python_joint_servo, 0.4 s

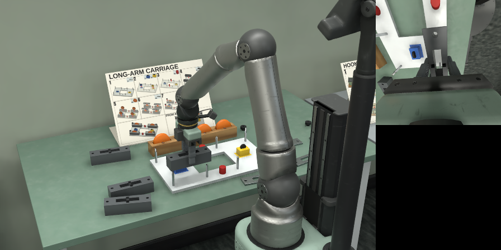R joints 87 12 13 122 -3 46 -73, 142 -387 111, 1 0 -100, -1 100 0, 42. Torso joints 465. Base. Camera 704 950 959, -35 -82 -45, -92 40 -3
arm.servo_j([1.517, 0.217, 0.222, 2.135, -0.059, 0.795, -1.271])
arm.gripper.move(0.042)
torso.move(0.465)
base.move(0.000, 0.000, 0.000)

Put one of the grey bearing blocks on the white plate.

arm.servo_j([1.518, 0.213, 0.217, 2.144, -0.061, 0.791, -1.263])
arm.gripper.move(0.032)
